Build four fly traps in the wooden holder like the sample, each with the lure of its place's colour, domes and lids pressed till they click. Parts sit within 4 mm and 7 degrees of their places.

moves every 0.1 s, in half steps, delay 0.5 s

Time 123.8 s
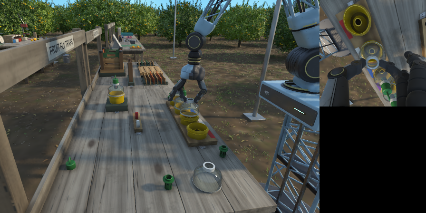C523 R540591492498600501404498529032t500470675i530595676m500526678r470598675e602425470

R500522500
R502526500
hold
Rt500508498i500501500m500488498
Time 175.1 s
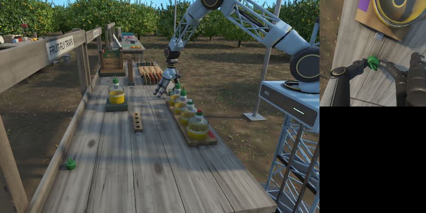C523 R519612591499600500414500450026t500476675i530609670m500525677r470609670e567467514

R474448399498530500500r500495503
R484456399498530502500r500494504e511460419
R489464394498532500500e515462417
R497470390500534500500e521464419
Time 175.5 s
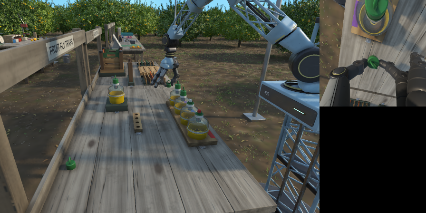C523 R514594579499600500408499461026t500476675i530608670m500525677r470607670e569456500

R505474389500534500500r500501499e529464420
R517478391498534500500e533462424
R525484390498534500500e537462427
R535490394500534500500r500498501e544464429
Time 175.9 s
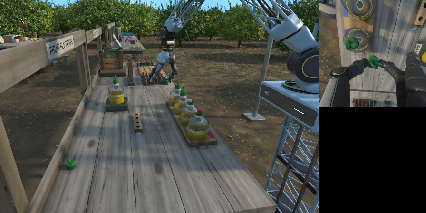C523 R510583558498600500402498482026t500476675i530602674m500525677r470603673e572447483

R543494395500534500500e550466433
R552498399500534500500e554466440
R560502404498534500500e557466446
R566506410498532500500e559468450
